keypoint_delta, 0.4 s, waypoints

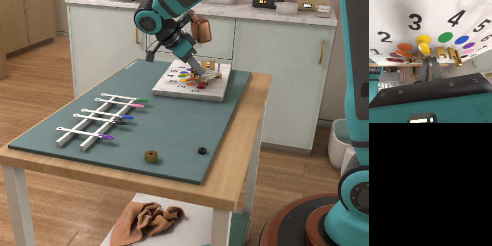R 58 361 1160, 63 75 22, -33 1 94, 9. Camera 1138, 2 42 91, 100 -4 0

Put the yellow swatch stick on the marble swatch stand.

R500500499505501488495500516
